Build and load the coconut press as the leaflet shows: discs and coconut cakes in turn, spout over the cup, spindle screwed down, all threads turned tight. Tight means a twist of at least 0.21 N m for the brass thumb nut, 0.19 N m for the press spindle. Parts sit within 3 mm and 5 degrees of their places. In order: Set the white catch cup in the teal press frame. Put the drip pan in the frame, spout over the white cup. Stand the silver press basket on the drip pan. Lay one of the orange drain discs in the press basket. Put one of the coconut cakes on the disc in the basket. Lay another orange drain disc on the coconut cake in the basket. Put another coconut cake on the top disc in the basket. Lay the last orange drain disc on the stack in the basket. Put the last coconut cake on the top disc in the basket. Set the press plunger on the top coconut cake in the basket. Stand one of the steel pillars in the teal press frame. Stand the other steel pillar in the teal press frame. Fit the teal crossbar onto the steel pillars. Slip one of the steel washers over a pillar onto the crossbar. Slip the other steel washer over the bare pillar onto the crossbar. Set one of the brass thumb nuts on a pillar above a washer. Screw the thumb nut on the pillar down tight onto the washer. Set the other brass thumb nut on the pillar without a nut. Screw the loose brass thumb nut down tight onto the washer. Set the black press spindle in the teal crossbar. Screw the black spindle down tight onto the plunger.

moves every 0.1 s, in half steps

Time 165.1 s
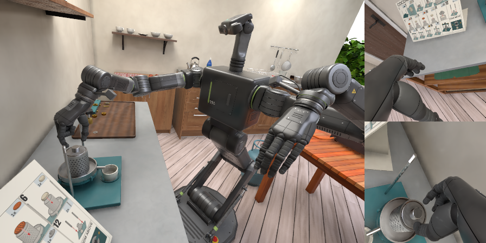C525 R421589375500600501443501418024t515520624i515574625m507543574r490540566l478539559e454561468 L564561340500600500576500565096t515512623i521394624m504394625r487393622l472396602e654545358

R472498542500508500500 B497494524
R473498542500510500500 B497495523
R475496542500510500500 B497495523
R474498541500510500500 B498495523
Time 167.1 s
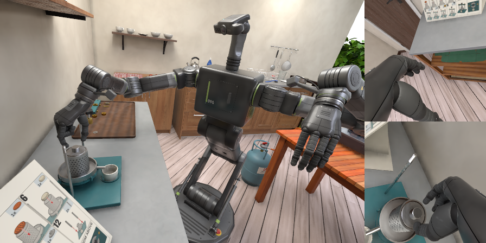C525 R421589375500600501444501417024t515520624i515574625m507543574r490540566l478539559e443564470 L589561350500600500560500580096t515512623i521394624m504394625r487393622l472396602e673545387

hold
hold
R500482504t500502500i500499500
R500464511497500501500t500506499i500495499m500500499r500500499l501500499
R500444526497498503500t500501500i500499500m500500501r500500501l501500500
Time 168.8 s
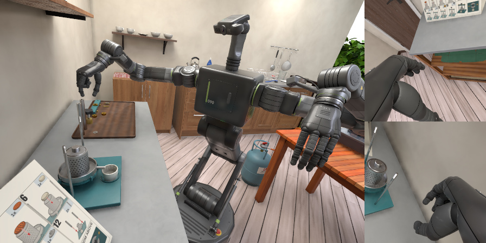C525 R407565433490598485448482416022t515521624i515573625m507543575r490540566l479539559e440555529 L588561351500600500560500580096t515512623i521394624m504394625r487393622l472396602e673545387

R449504596492498503500
R443508593492498503500
R438512589494496504500
R436516586494498504500
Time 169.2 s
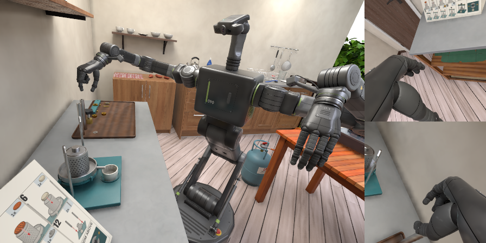C525 R396567452488597479451476416022t515521624i515573625m507543575r490540566l479539559e450544549 L589561351500600500560500580096t515512623i521394624m504394625r487393622l472396602e673545387

R433522582492498503500
R432530573492498503500
R434540563494498504500
R454546541
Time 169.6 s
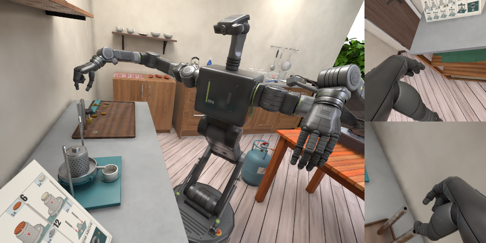C525 R382573468486595474453470417022t515521624i515573625m507543575r490540566l479539559e454538554 L589561351500600500560500580096t515512623i521394624m504394625r487393622l472396602e673545387

R473548523499500502500
R491536507499500502500
R498520499
R502508496
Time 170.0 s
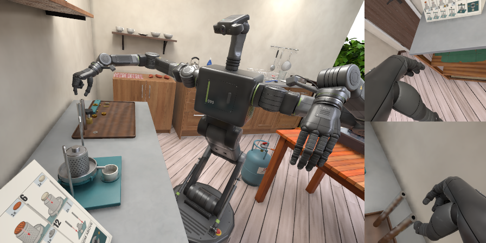C525 R378581471485595473453469417022t515521624i515573625m507543575r490540566l479539559e454539554 L588561351500600500560500580096t515512623i521394624m504394625r487393622l472396602e673545387

hold
hold
hold
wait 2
R500500494
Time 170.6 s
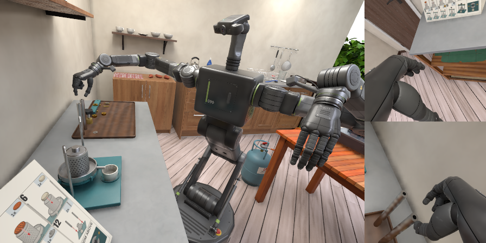C525 R378581471485595473453469417022t515521624i515573625m507543575r490540566l479539559e454539554 L588561351500600500560500580096t515512623i521394624m504394625r487393622l472396602e673545387

R501500492
hold
hold
R501500498
R501514498
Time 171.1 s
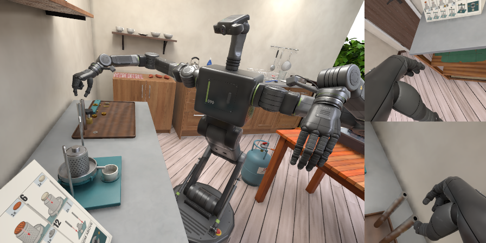C525 R378582471485595473453469417022t515521624i515573625m507543575r490540566l479539559e454539554 L588561351500600500560500580096t515512623i521394624m504394625r487393622l472396602e673545387

R500528500
R501538498
R499538497
R499530497
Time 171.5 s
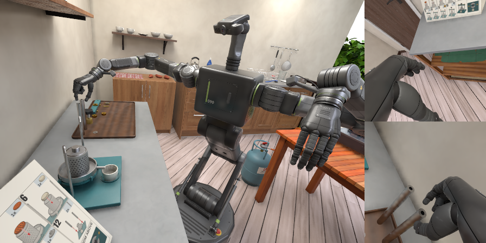C525 R378589471485595473453469417022t515521624i515573625m507543575r490540566l479539559e454540553 L588561351500600500560500580096t515512623i521394624m504394625r487393622l472396602e673545387

R500520500
hold
R501502498
hold
hold
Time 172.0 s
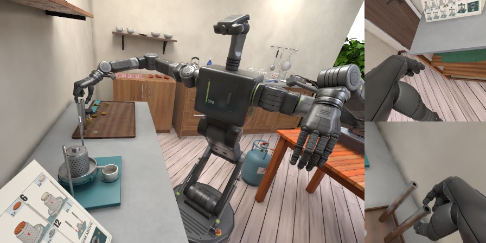C525 R378592471485595473453469417022t515521624i515573625m507543575r490540566l479539559e453541553 L588561351500600500560500580096t515512623i521394624m504394625r487393622l472396602e673545387

Rt500505500i500496500
hold
Rt500505500i500495500
Rt500505500i500495500
Rt500504500i500495500
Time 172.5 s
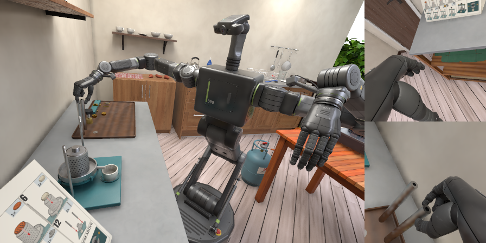C525 R378592471485595473453469417013t515527624i515567625m507543575r490540566l479539559e453541553 L588561351500600500560500580096t515512623i521394624m504394625r487393622l472396602e673545387

Rt500504500i500495500
Rt500504500i500495500
Rt500499500i500497500
Rt500504499i500496499m500500499
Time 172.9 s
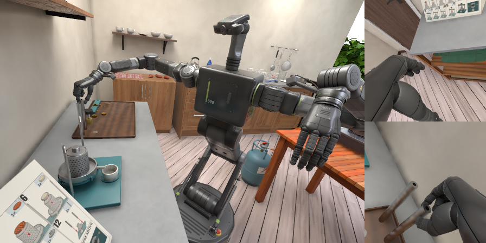C525 R378592471485595473453469417009t515529625i515563626m507543575r490540566l479539559e453541553 L588561351500600500560500580096t515512623i521394624m504394625r487393622l472396602e673545387

Rt501509497i501492497m500500497r500500498l500500498
Rt501513496i502490496r500500497
Rm500500497r500500497l500500497
Ri501490497m500500497r500500497
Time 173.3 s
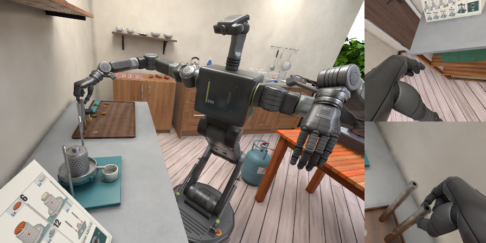C525 R378592471485595473453469417006t516531624i516562625m507543572r490540563l479539557e453541553 L588561351500600500560500580096t515512623i521394624m504394625r487393622l472396602e673545387

Rm500500497r500500497l501500498
Rm500500497r500500497l501501498
hold
Ri502489497m500500497r500501497l500500498
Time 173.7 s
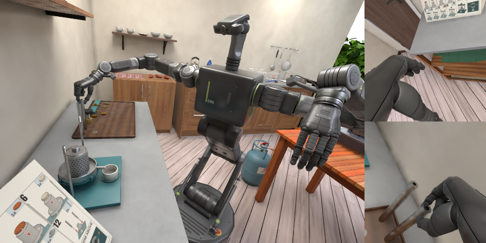C525 R378592471485595473453469417006t516532624i515562625m507544568r490540560l479540554e453541553 L588561351500600500560500580096t515512623i521394624m504394625r487393622l472396602e673545387

Rl501499499
hold
hold
Rl501499501
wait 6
R501496498
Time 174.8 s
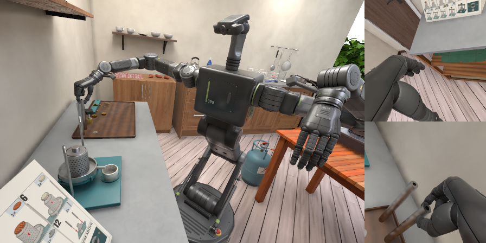C525 R378592471485595473453469417006t516532624i516562625m507544566r490541558l480538554e453541553 L588561351500600500560500580096t515512623i521394624m504394625r487393622l472396602e673545387

R501494498
R501488498
R501484498
R501478498
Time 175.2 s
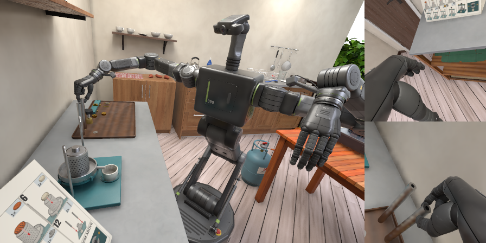C525 R378590471485595473453469417006t516532624i516562625m507544566r490541558l480538554e454540553 L588561351500600500560500580096t515512623i521394624m504394625r487393622l472396602e673545387

R501470498
R503464497
R506460496
R512458492
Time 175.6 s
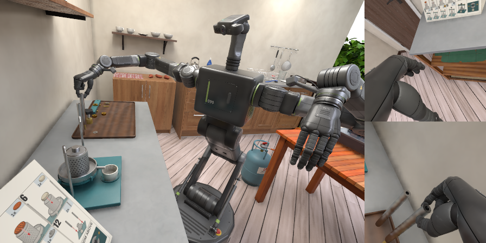C525 R379582471485595473453469417006t516532624i516562625m507544566r490541558l480538554e454539554 L588561351500600500560500580096t515512623i521394624m504394625r487393622l472396602e673545387

R519458491
R527462488
R532462485
R538466481
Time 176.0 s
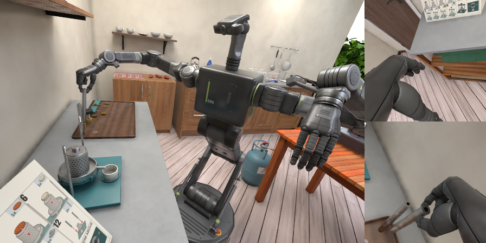C525 R385574468484595473453469417005t516532624i516561625m507544566r490541558l480538554e456536556 L588561351500600500560500580096t515512623i521394624m504394625r487393622l472396602e673545387

R543468479
R548470473
R552470470e509490508
R557468463
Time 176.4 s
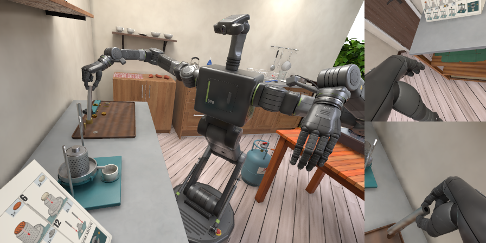C525 R395568463485595473453469417005t516532624i516561625m507544566r490541558l480538554e459533558 L588561351500600500560500580096t515512623i521394624m504394625r487393622l472396602e673545387

R562464457
R567464448
R571462441
R572460433
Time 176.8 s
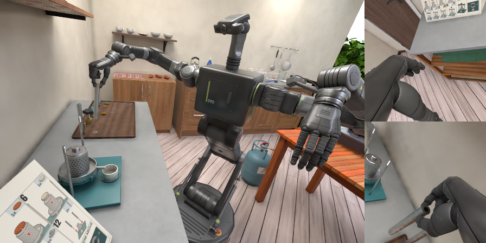C525 R410561452484595473453469417005t516532624i516561625m507544566r490541558l480538554e458532557 L589561351500600500560500580096t515512623i521394624m504394625r487393622l472396602e673545387

R572458426501498498500
R564462425
R555464426498500499500e423626389
R551462420e427616359
